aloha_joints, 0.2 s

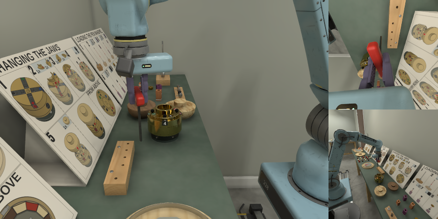R joints -4 19 -2 92 -22 81 57, 544 22 181, 0 0 -100, 98 21 0, 15. Torso joints 434. Camera 493 474 350, -2 -92 -40, -100 3 -1
[-0.077, 0.337, -0.043, 1.610, -0.389, 1.420, 0.987, 0.20, 0.434]

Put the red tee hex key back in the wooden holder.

[-0.059, 0.378, 0.053, 1.571, -0.421, 1.407, 0.616, 0.00, 0.434]
